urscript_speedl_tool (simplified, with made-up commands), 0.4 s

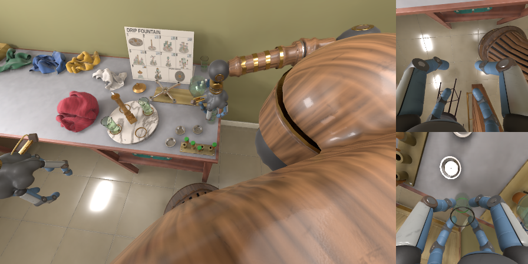R 81 674 474, 0 100 1, 39 -1 92, 50, tips 0 -33 180, 36 0 179, 0 36 179, -35 1 180. L -534 559 92, 0 100 0, 83 0 55, 90, tips 0 55 179, 55 0 179, 0 -55 179, -55 0 179. Base. Camera 1609, 0 88 47, 100 0 0

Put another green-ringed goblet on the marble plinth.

right: speedl(in_tool([0.005, -0.002, -0.038, 0.00, 0.00, 0.00]), a=5)
right: rq_move(212)
right: set_thumb([0.000, 0.025, -0.014])
right: set_index([-0.034, -0.001, -0.016])
right: set_middle([0.000, -0.034, -0.018])
right: set_ring([0.036, -0.001, -0.019])
left: speedl(in_tool([0.000, 0.000, 0.000, 0.00, 0.00, 0.00]), a=5)
left: rq_move(138)
left: set_thumb([0.000, 0.000, 0.000])
left: set_index([0.000, 0.000, 0.000])
left: set_middle([0.000, 0.000, 0.000])
left: set_ring([0.000, 0.000, 0.000])
set_base([0.000, 0.000, 0.000])
